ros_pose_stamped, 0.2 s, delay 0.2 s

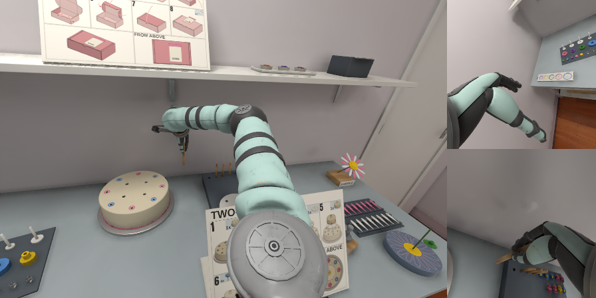R 493 -668 213, 0 0 -100, 26 -97 0, 1, tips 13 33 105, 21 46 106, 6 49 105. L 409 364 507, 0 0 -100, -100 0 0, 81, tips 13 10 103, 18 -89 104, 3 -90 105. Base. Head -66 27. Camera 77 -84 616, 32 -81 -48, -91 -41 8
right_pose: {position: {x: 0.4931, y: -0.6676, z: 0.2127}, orientation: {x: 0.991, y: 0.131, z: 0.000, w: 0.001}}
right_gripper: {position: 0.0013}
right_thumb: {thumb_x: 0.0125, thumb_y: 0.0333, thumb_z: 0.1049}
right_index: {index_x: 0.0208, index_y: 0.0456, index_z: 0.1058}
right_middle: {middle_x: 0.0060, middle_y: 0.0489, middle_z: 0.1055}
left_pose: {position: {x: 0.4087, y: 0.3642, z: 0.5074}, orientation: {x: -0.707, y: 0.707, z: 0.000, w: 0.002}}
left_gripper: {position: 0.0806}
left_thumb: {thumb_x: 0.0127, thumb_y: 0.0103, thumb_z: 0.1033}
left_index: {index_x: 0.0178, index_y: -0.0891, index_z: 0.1043}
left_middle: {middle_x: 0.0034, middle_y: -0.0895, middle_z: 0.1052}
base: {forward: 0.0000, left: 0.0000, turn_left: 0.000}
head: {pan: -1.149, tilt: 0.468}

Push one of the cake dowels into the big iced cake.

right_pose: {position: {x: 0.5544, y: -0.5867, z: 0.2121}, orientation: {x: 0.986, y: 0.167, z: 0.003, w: 0.000}}
right_gripper: {position: 0.0000}
right_thumb: {thumb_x: 0.0135, thumb_y: 0.0416, thumb_z: 0.1021}
right_index: {index_x: 0.0195, index_y: 0.0417, index_z: 0.1041}
right_middle: {middle_x: 0.0056, middle_y: 0.0440, middle_z: 0.1035}
left_pose: {position: {x: 0.4079, y: 0.3642, z: 0.5077}, orientation: {x: -0.707, y: 0.707, z: -0.001, w: 0.002}}
head: {pan: -1.148, tilt: 0.468}
